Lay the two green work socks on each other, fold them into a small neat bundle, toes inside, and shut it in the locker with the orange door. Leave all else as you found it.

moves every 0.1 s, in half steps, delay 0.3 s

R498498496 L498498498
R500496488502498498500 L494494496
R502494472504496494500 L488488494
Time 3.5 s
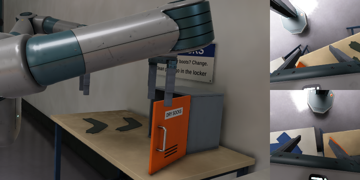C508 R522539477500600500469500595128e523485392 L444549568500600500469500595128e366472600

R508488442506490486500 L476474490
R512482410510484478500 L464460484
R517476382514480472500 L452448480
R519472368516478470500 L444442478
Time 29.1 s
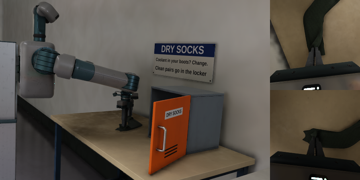C508 R490623705500600500558500582004e493539621 L498622780509597476406500467004e412533777

R492508490500500500510 L494508502500500500513
R492502488 L498500498
R492502486500500500510 L498500498500500500510
R490502484
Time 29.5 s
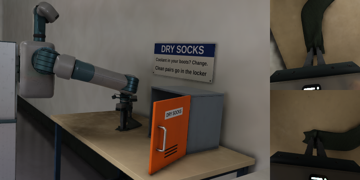C508 R488627705500600500558500582022e493542621 L497626782508597475406500467022e412536777

R490502484
hold
hold
hold
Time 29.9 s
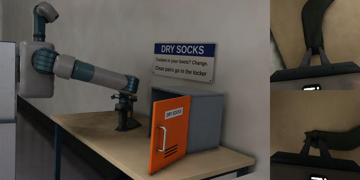C508 R487627703500600500558499582033e493542620 L497626782509597475406500467032e412536777

hold
R498486496 L498486496
R498468494498498500490 L498470496502500500522
R500438488500496500490 L498446490502498500500
R502414478500492498490 L496428476502496500500
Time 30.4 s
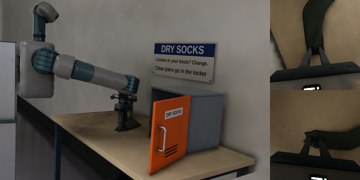C508 R487627702500600500558499582033e494542619 L497626782509597475406500467032e412536777

R508398446502480494477 L488432444504490502500
R510394412502464490500 L484448410508484502500
R517396382502452486500 L481466382510478504500
R519398370502446486500 L481474368510474504500
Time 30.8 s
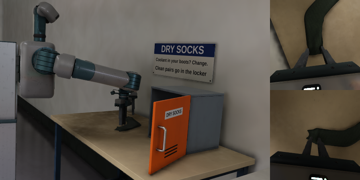C508 R487616700501600500555499583023e496537617 L497618780509597476406500465054e410532779

R521400366500446484500 L479478364510472504500e510462496
R519400366500446484500 L479482364510472506500e528464484
R519398368500444484500 L479488364510472506500
R517398368500444486500 L479492364510472506500
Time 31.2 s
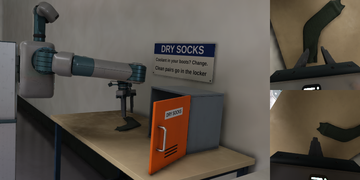C508 R490599682509600504531494595000e501525599 L494612761510598484411501454054e405524783

R519398368500444484500e481434346 L479498364510470506500
R517398368500444484500 L477502364510470506500
R517398368500444484500 L477508366512470506500
R517398368500446484500 L477510366512470504500
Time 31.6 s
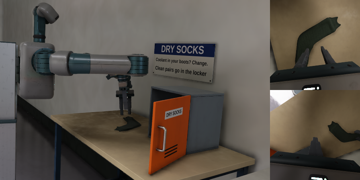C508 R493582660517598509498491600000e503513575 L490610738509599492420502440054e410518780

R517400368500446484500 L479510368512470504500
R517398370502446484500 L479508376510472504500
R515398372502444484500 L480506402508478504500
R515398374500444484500e399494354 L484504432506484504500
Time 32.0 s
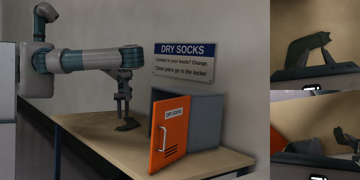C508 R496565637522596516465492593000e496504546 L487612715507600500432505427054e422516771

R513400378500446484500 L492502464
R513406386500450484500
R508424410500460488500
R504448436500472490500
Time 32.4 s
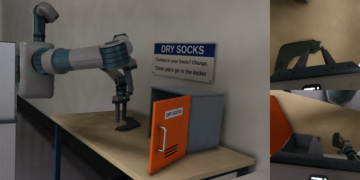C508 R499548615525593526436496577000e480502518 L484613699504600506442507419054e432516759

R502470466500484494500 L498498502
hold
R498496498498498500500
R496498502
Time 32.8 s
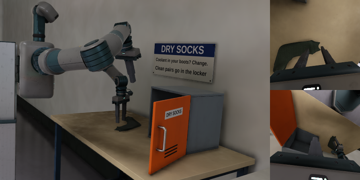C508 R500535600525591532420500560000e465504502 L484613698503600507442507419054e433516757

hold
hold
hold
R496498504 L496498502
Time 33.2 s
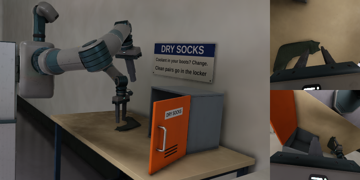C508 R501535599524591532419501559000e463504501 L484613698503600506442507419054e433516757

L496500504
hold
hold
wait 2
L494516500500498498500
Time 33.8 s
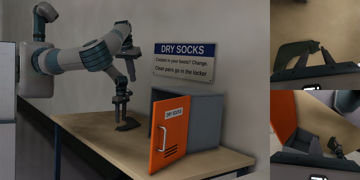C508 R500535599524592532419501559000e464504501 L484613698503600506442507419054e433517758

L492534500
L490550500498496498500
L490554500498496500500
L490554500498494500500e504534492
L490552500
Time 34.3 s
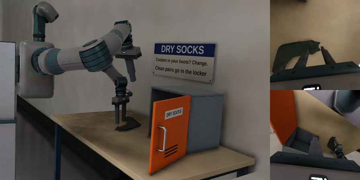C508 R500535599524592532419501559000e464504501 L483616698504600507443508418054e433518758

L492536500
R496498502
hold
hold
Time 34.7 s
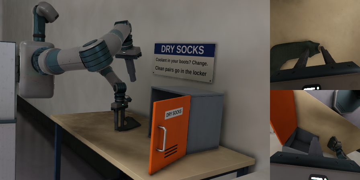C508 R501535599524592532419501559000e464504501 L482625698503600506445507417054e433524757

hold
L496502500
L496504500
hold
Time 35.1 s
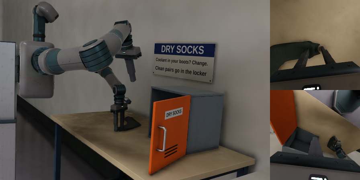C508 R500535599524592532419501559000e464504501 L482627698504600506445507416054e433525757

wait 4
L498506504500500500486
L502504508
L506504514500500498474
L508504516
L506504518500500500487
L508504518
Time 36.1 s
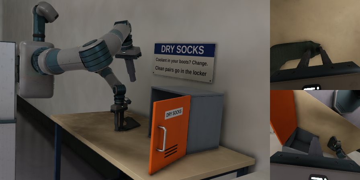C508 R500535599524592532419501559000e464504501 L482627699504600506445507417028e433525757

L506504518500500500493
L508504518500498500493
L504504516
L502504510
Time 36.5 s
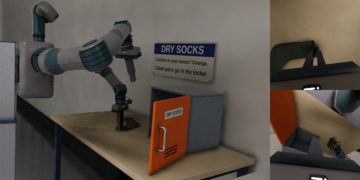C508 R500535599524592532419501559000e464504501 L484627701504600506445508417005e433525758

hold
hold
hold
hold
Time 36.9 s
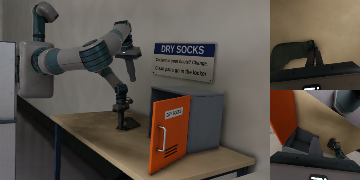C508 R500535599524592532419501559000e464504501 L485627703504600506446507416005e432525758

L502476514496498502500
L506452526494494504500
L510432540492490504500
L510426544490488506500
L512432558486484506500
L518438574484480508500
